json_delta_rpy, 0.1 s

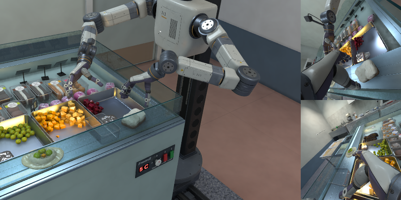R 678 144 206, -1 88 -47, 100 0 -1, 96, tips 15 -23 117, 21 116 118, 4 116 120, -12 117 116, -28 113 96. L 518 274 180, 28 10 -96, -34 94 0, 87, tips 15 4 125, 21 -98 126, 4 -98 126, -12 -99 122, -28 -99 105. Camera 1273 1241 938, -56 -65 -52, -79 61 9

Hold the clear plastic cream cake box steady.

{"right": {"position": {"x": 0.6, "y": 7.0, "z": -14.4}, "rotation": {"roll": 0.2, "pitch": -0.1, "yaw": 0.1}, "thumb": {"thumb_x": 0.0, "thumb_y": -1.1, "thumb_z": 0.6}, "index": {"index_x": 1.0, "index_y": 1.7, "index_z": -0.8}, "middle": {"middle_x": 1.0, "middle_y": 1.7, "middle_z": 0.0}}, "left": {"grip": 0.91}}
